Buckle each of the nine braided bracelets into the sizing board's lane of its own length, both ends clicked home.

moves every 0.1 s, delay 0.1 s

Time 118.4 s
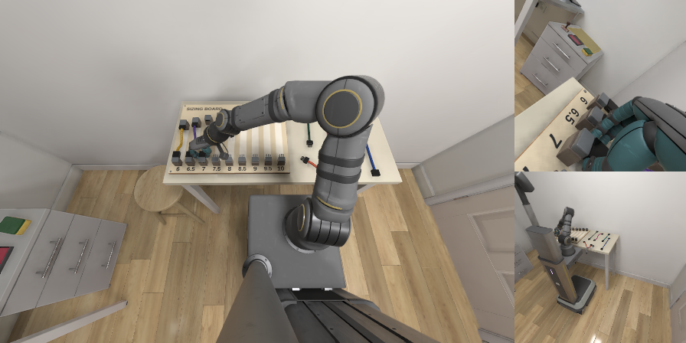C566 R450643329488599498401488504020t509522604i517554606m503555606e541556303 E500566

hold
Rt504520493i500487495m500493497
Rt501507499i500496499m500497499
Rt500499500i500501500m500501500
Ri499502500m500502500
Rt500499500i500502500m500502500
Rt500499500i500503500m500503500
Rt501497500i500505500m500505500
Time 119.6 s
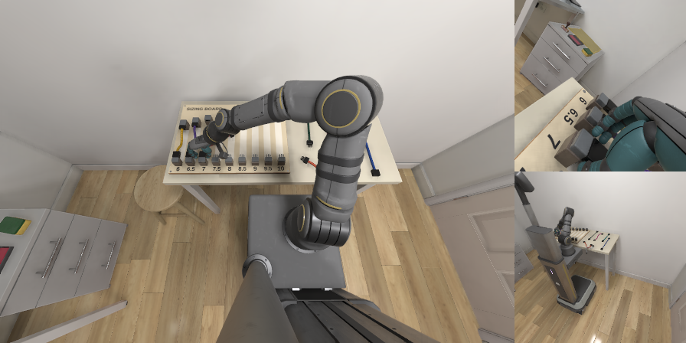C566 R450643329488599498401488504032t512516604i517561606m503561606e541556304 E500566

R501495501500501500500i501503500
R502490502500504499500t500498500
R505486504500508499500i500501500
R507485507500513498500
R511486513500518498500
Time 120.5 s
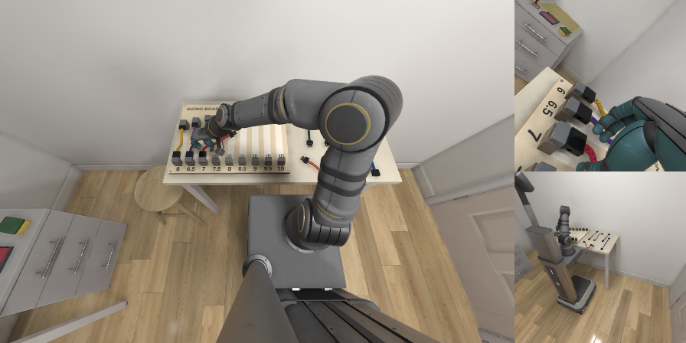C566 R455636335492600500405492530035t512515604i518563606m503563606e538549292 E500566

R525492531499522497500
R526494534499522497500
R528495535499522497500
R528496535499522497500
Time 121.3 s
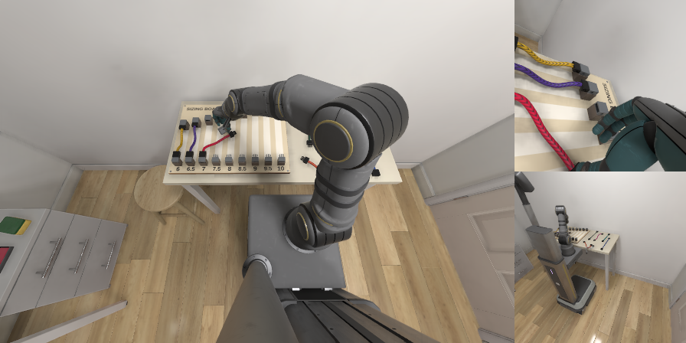C566 R471632355498600500430498571035t512515604i518563606m503563606e534546285 E500566

R513499517500508499500
R508499510500505499500
hold
hold
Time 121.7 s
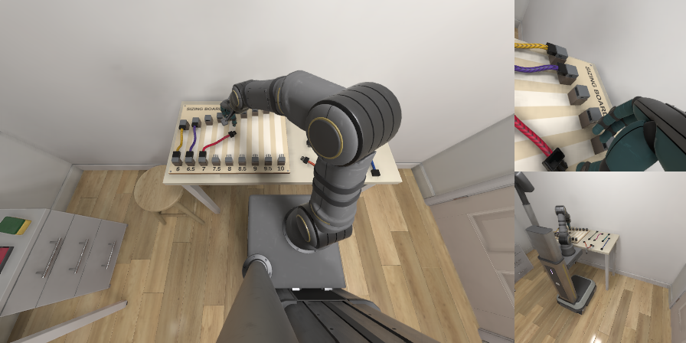C566 R477632362499600500441500581035t512515604i518563606m503563606e533547286 E500566

hold
hold
R500504499
R499510497500502500500
R497521494500504500500
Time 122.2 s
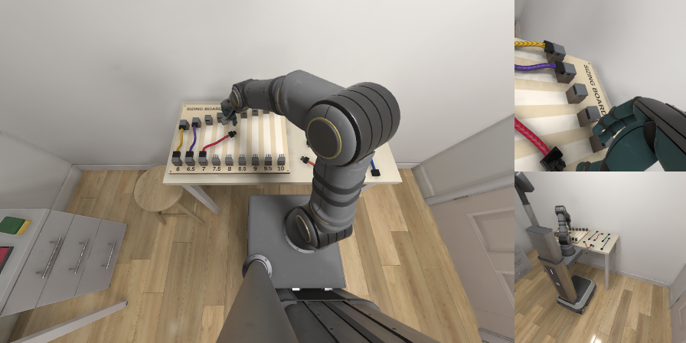C566 R477632363500600500442500581035t512515604i518563606m503563606e532547286 E500566

R495529492500506501500
R495534491500506500500
R496534492500506500500
R497527495501504500500
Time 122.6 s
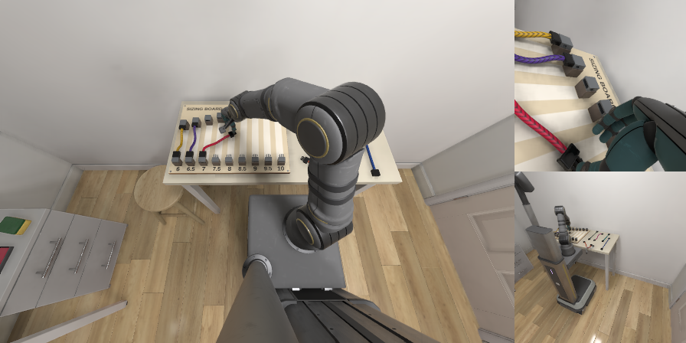C566 R476641360500600499447500585035t512515604i518563606m503563606e528548287 E500566

R499519498
R500510500
hold
R501501500
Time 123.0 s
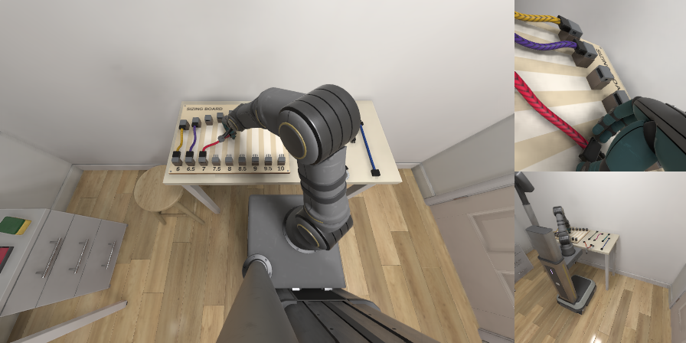C566 R475649359500600500450499586035t512515604i518563606m503563606e523550289 E500566

Rt501503500i500496500m500496500
Rt501505500i500494500m500494500
Rt500505500i500494500m500494500
Rt500505500i500494500m500494500
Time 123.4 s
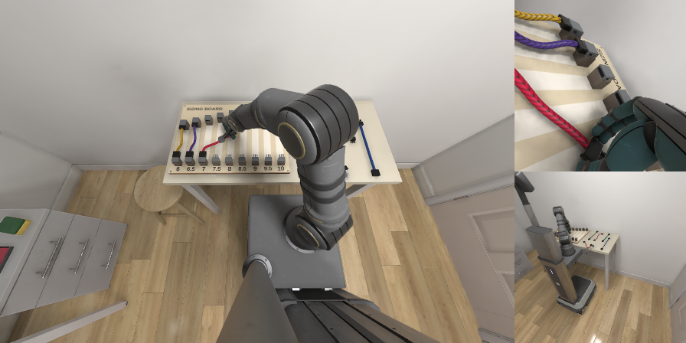C566 R475649359500600500450499586030t513517604i518560606m503560606e523550289 E500566

Rt500504500i500494500m500494500
Rt500499500i500494500m500494500
Rt500505499i500496499m500498499
Rt501513497i499493498m500497498
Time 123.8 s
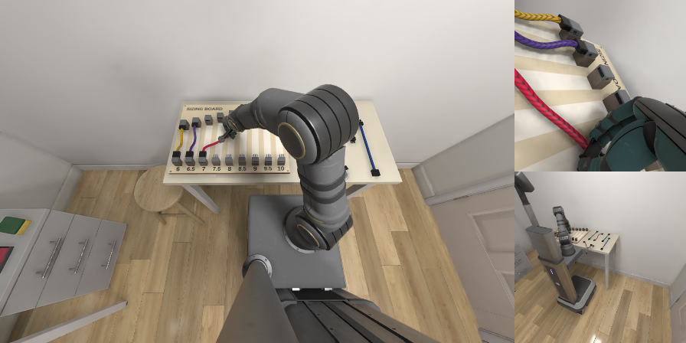C566 R475649359500600501450499586023t513519605i518555606m503555606e523550289 E500566

Rt502521494i499491496m500496497
Rt502521494i499489496m500495497
Rt502521494i500487496m500493498
Ri500487496
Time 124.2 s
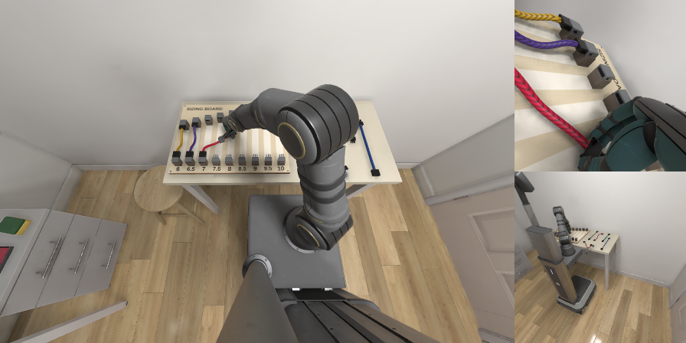C566 R475649359500600500450500586021t513521604i517555605m503555605e523550289 E500566

Rt501519494
hold
hold
R500496500500498500500
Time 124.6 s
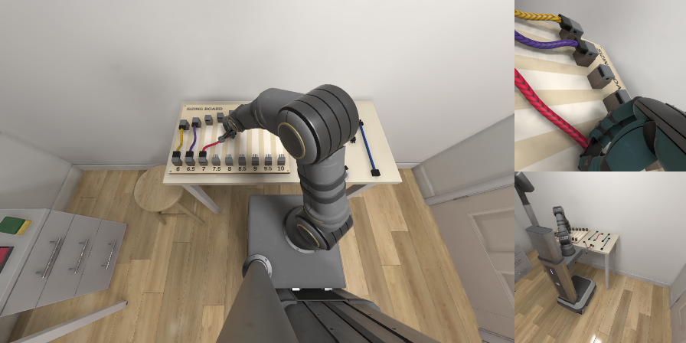C566 R475649359500600500450499586020t513521604i518554606m503555606e523550289 E500566

R500492500499495500500
R498488501499490500500
R497486501500484500500
R495486502500480500500
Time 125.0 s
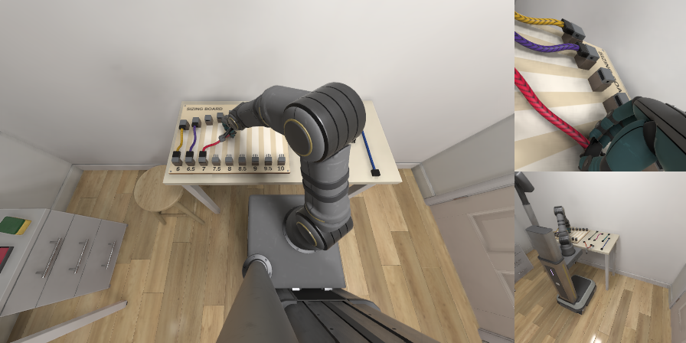C566 R475647359500600500445500584020t513521604i518554606m503555606e526550290 E500566

R493488502500477501500
R491490503500476501500
R488492503500475501500
R485493504500475501500
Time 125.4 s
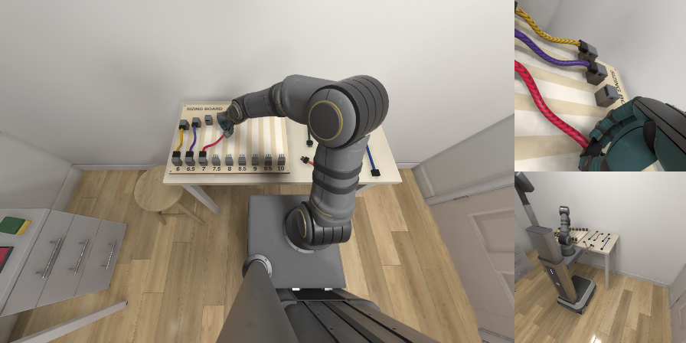C566 R472643360500600500426500568020t513521604i518554606m503555606e536551296 E500566

R482496505500475501500
R478498506500476501500
R475500507500476501500
R472500507500476500500
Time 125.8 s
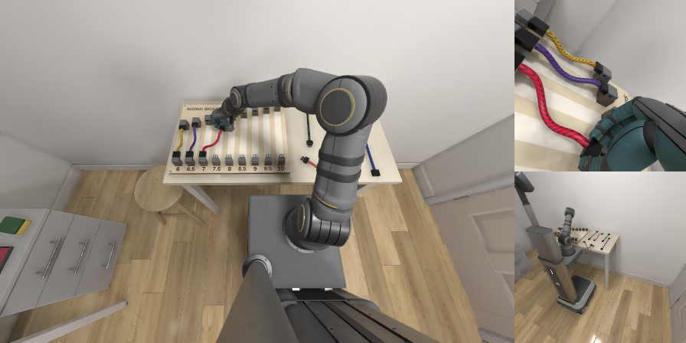C566 R466642361500600500410500543020t512521604i518554606m503555606e542557306 E500566

R471501508500476500500
R471501507500477500500
R474502507500480501500
R480502505500485501500
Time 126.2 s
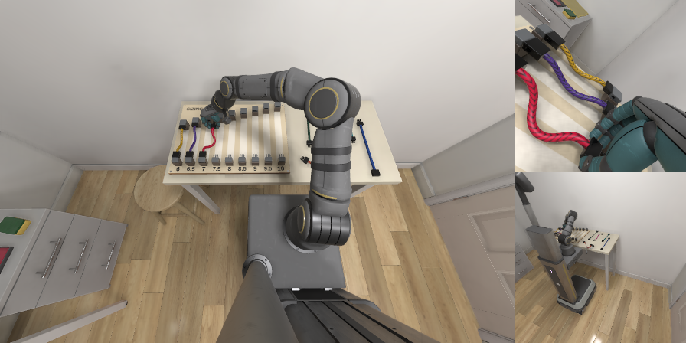C566 R458642363500600500402500519020t512521604i518554606m503555606e539568316 E500566

R487501503500491501500
R494500501500495500500
hold
hold
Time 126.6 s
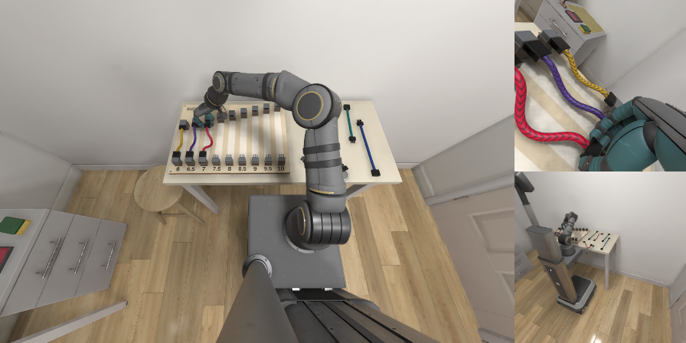C566 R451643365499600500400499502020t512521604i518554606m503555606e536574320 E500566

hold
R500499503501501500500t502522493i499485494m501491496
R500499506t503526490i499482493m501490495
R500499510501501500500t503527490
R501500511
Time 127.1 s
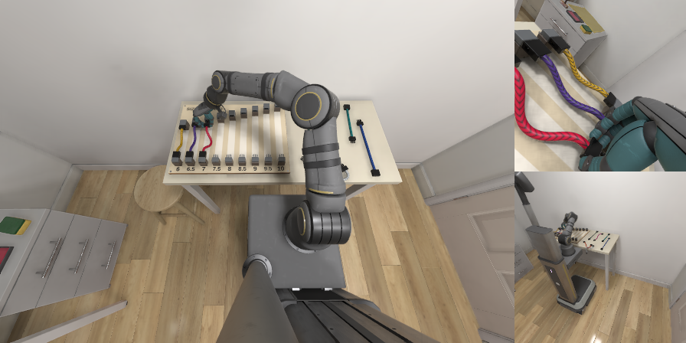C566 R450642366500600501400499502020t512521604i518554605m503554605e535575320 E500566

R501499512
R502499511500498500500
R502499511500497500500
R503499512501496500500
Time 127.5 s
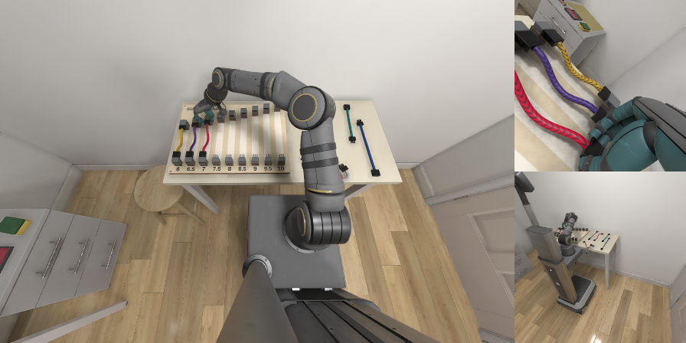C566 R450642369500600501400500502020t513521604i519554605m504554605e534577321 E500566

R504499514501496501500
R504500514
R504500512
R504500511501500500500
